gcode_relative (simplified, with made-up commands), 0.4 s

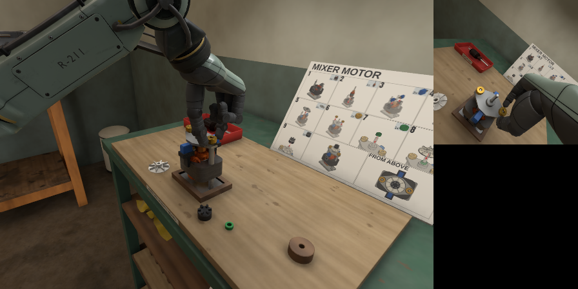R 648 81 157, 0 -1 -100, 86 50 0, 13, tips 20 33 149, 21 79 150, 8 51 82, -13 49 74. Camera 524 -346 350, 27 86 -43, 96 -29 2

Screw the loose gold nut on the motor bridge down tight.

G91 G1 X-0.3 Y1.2 Z0.7 A0.0 B-0.5 C35.3 S13.0
M100 (middle) 0.0 -1.5 2.4
M100 (ring) 0.0 -0.2 1.7
